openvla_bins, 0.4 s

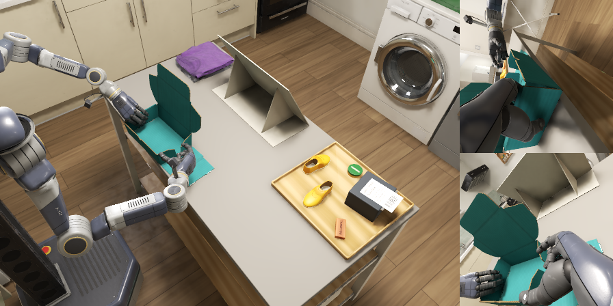R -197 -10 1337, -60 -45 66, 80 -38 46, 50, tips 15 2 125, 15 91 125, 6 44 74, -10 40 66, -21 39 60. L -358 -125 1536, 50 40 77, -47 -63 63, 4, tips 14 -36 123, 21 -57 125, 5 -54 125, -13 -52 121, -27 -57 109. Base. Camera 1111, 0 -65 -76

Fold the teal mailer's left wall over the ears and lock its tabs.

132 132 144 156 122 138 134 128 128 128 128 128 128 128 128 128 128 128 128 128 128 128 130 126 129 128 142 145 0 128 128 128 128 128 128 128 128 128 128 128 128 128 128 128 128 128 128
